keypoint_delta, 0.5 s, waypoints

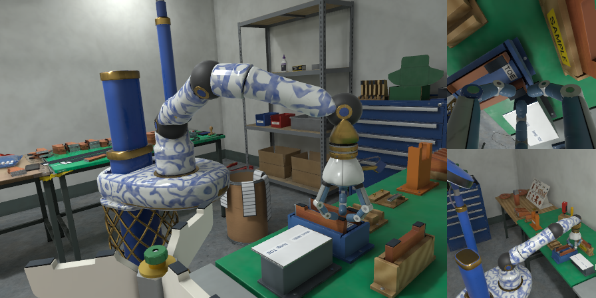R 251 336 673, 0 100 0, -37 0 -93, 22, tips 0 -19 133, 16 9 133, -16 9 133. Base. Camera 431, -2 22 98, 100 8 0

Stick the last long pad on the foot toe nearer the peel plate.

R496497505494500485507500515t500509500i492496500m508495500 B500500500
